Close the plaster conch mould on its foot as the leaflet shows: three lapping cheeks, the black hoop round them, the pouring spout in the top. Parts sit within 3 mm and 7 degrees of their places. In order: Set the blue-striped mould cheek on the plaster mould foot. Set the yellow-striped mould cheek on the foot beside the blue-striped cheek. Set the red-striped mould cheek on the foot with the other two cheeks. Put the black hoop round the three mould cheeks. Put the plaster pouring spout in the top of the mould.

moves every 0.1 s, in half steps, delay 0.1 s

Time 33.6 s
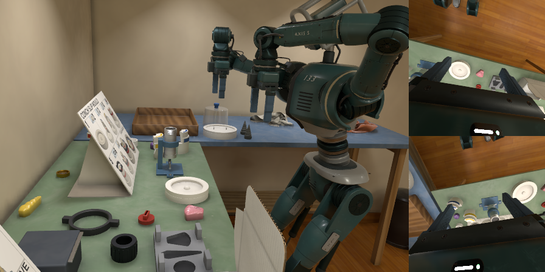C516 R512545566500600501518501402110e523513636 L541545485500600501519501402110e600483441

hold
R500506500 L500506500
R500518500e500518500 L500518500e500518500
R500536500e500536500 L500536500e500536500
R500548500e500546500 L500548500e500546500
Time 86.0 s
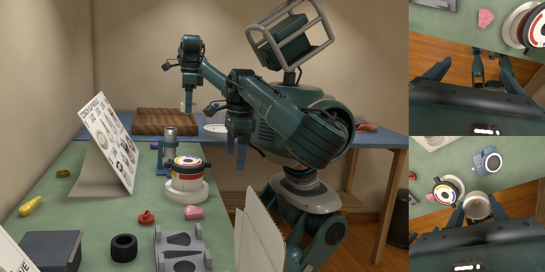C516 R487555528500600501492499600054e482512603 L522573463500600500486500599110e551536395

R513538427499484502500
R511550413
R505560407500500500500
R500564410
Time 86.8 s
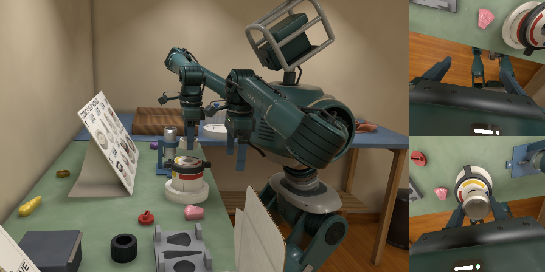C516 R489578497500600501482499598054e473514570 L522573463500600500486500599110e551536395

R499520496
R500508500
hold
hold
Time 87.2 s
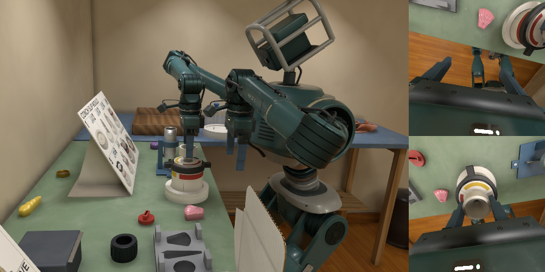C516 R489582496500600501482499598054e472517568 L522573463500600500486500599110e551536395

R500506500
R501512498498500499500
R501516498
R500516500
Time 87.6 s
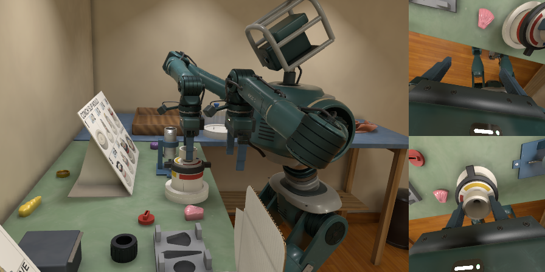C516 R489584496500600500482500598054e472517568 L522573463500600500486500599110e551536395

R499514502
R500512500
R500508500
hold
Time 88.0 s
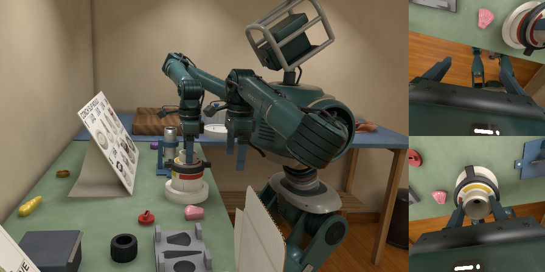C516 R489586496500600500482500598054e471519568 L522573463500600500486500599110e551536395

hold
R500500500500500500516
hold
hold
hold
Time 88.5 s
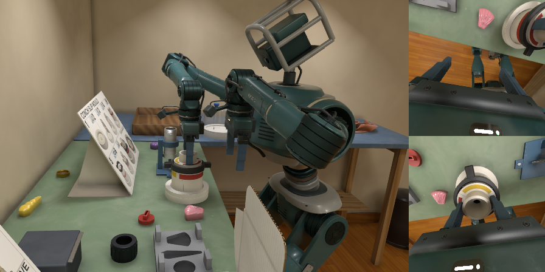C516 R489587496501600500482500598064e471519568 L522573463500600500486500599110e551536395

R500498500
R500482500
R499462502500500500540e511476506
R504436506
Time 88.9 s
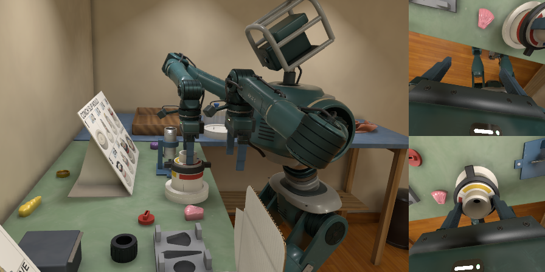C516 R489585496501600500482500598070e471518568 L522573463500600500486500599110e551536395

R515418513
R533414528
R549420543
R555426550
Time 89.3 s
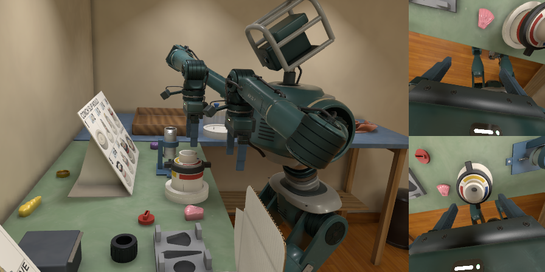C516 R492570499500600499482501598098e475511572 L522573463500600500486500599110e551536395

R552434546502500501500
R541452536
R528470524
R513486513
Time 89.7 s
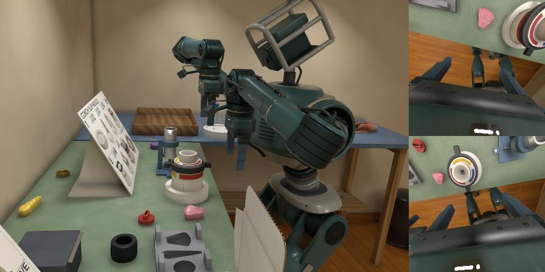C516 R503556508500600500482500598110e480504579 L522573463500600500486500599110e551536395

R503496503
hold
hold
R500500500
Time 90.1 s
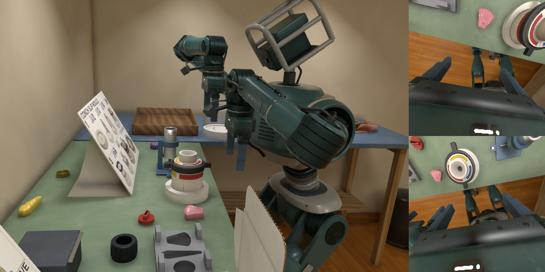C516 R504554509500600500482500598110e481503580 L522573463500600500486500599110e551536395

hold
hold
hold
hold
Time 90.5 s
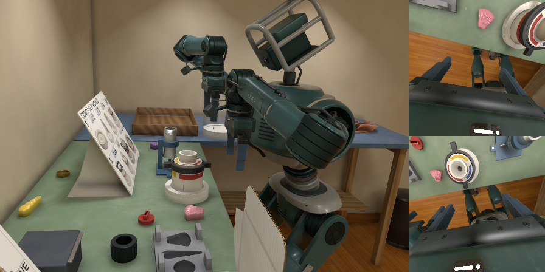C516 R504554509500600500483500598110e481503580 L522573463500600500486500599110e551536395

hold
hold
